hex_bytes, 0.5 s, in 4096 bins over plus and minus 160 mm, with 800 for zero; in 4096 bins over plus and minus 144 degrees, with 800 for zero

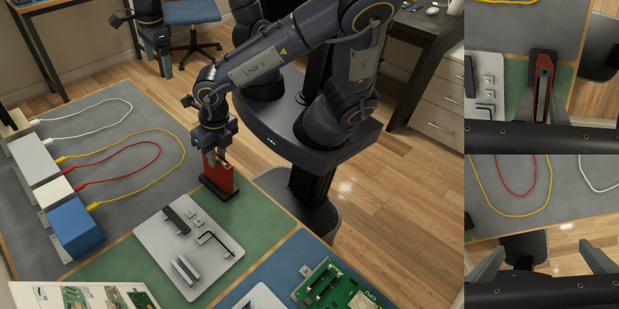R -211 462 793, 0 100 0, -57 0 82, 110. L -44 589 544, 0 100 0, 72 0 69, 20. Base. Camera 699, -1 72 69, 100 1 0

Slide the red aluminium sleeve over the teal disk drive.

8048008028008008000007FE80280F800802800AA2800800800
